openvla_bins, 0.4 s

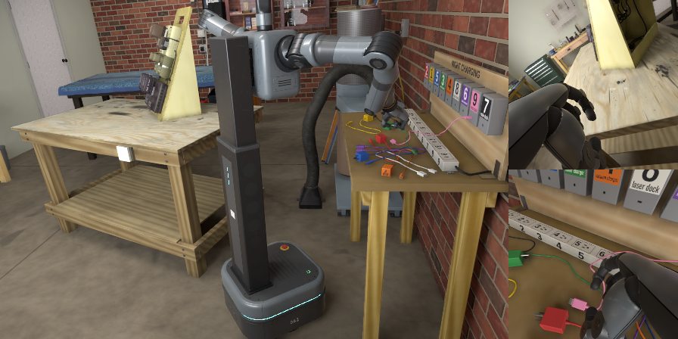R 598 -182 1573, -2 64 77, 100 4 0, 15, tips 17 25 107, 26 68 109, 6 44 75, -13 40 67. L -40 -452 2036, -5 86 51, 99 12 -12, 14, tips 17 -25 108, 26 -67 109, 6 -44 75, -13 -40 66. Base. Camera 1438, -8 -92 -39

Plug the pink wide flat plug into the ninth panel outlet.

126 145 135 130 162 142 40 128 128 128 128 128 128 128 128 128 128 128 128 128 128 128 128 128 128 36 128 128 128 128 128 128 128 128 128 128 128 128 128 128 128
